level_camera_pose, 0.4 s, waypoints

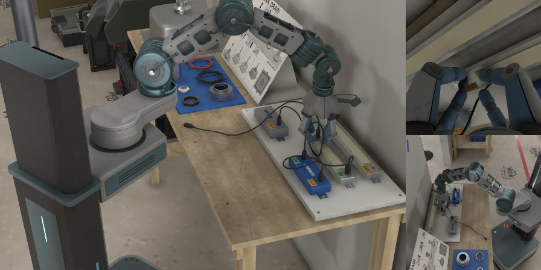R 320 1032 1632, 1 99 14, -85 8 -52, 37, tips 0 -30 158, 26 0 157, 0 27 157, -29 0 158. Base. Camera 1092, -1 53 85, 100 2 0
R580758658501599514415508448037t500500500i500500500m500500500r500500500 B500500500

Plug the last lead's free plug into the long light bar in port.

R577747648501599514415508448038i504500500m500502501r500500499
